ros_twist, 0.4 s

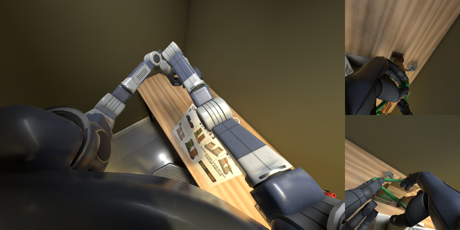R 594 64 1121, -8 -7 -99, 61 -79 0, 70, tips 15 4 125, 24 89 125, 7 89 125, -10 41 64, -22 39 57. L 650 108 1112, 38 -91 -17, 2 -18 98, 8, tips 14 -36 125, 23 -60 127, 4 -59 128, -10 -40 66, -22 -39 59. Base. Head 17 61. Camera 98 22 1620, 47 15 -87, 30 -95 0

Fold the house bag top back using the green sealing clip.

right_twist: {linear: {x: 0.004, y: -0.001, z: 0.052}, angular: {x: 0.00, y: 0.00, z: 0.00}}
right_gripper: {position: 0.071}
right_thumb: {thumb_x: 0.000, thumb_y: 0.000, thumb_z: 0.000}
right_index: {index_x: 0.000, index_y: 0.000, index_z: 0.000}
right_middle: {middle_x: 0.000, middle_y: 0.000, middle_z: 0.000}
right_ring: {ring_x: 0.000, ring_y: -0.002, ring_z: 0.003}
right_little: {little_x: -0.001, little_y: 0.000, little_z: 0.004}
left_twist: {linear: {x: 0.000, y: -0.001, z: 0.000}, angular: {x: 0.00, y: 0.00, z: 0.00}}
left_gripper: {position: 0.000}
left_thumb: {thumb_x: 0.000, thumb_y: 0.000, thumb_z: 0.000}
left_index: {index_x: 0.000, index_y: 0.000, index_z: 0.000}
left_middle: {middle_x: 0.000, middle_y: 0.000, middle_z: 0.000}
left_ring: {ring_x: 0.000, ring_y: 0.000, ring_z: 0.000}
left_little: {little_x: 0.000, little_y: 0.000, little_z: 0.000}
cmd_vel: {linear: {x: 0.000, y: 0.000}, angular: {z: 0.000}}
head: {pan: 0.00, tilt: 0.00}
